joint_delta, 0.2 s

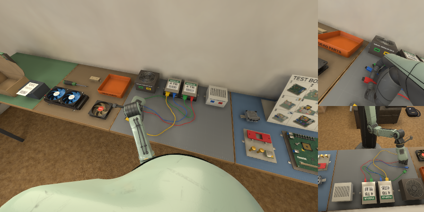R joints -43 8 112 -12 -79 42, 501 378 17, 1 30 -95, 100 8 3, 1, tips 22 40 128, 26 68 131, 8 53 80, -13 49 72. Torso joints 571. Base. Head 23 54. Camera 98 29 742, 55 23 -81, 39 -92 0

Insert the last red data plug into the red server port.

R503514548462428543499t501505498i500493496m500500497r500501497 B500500500
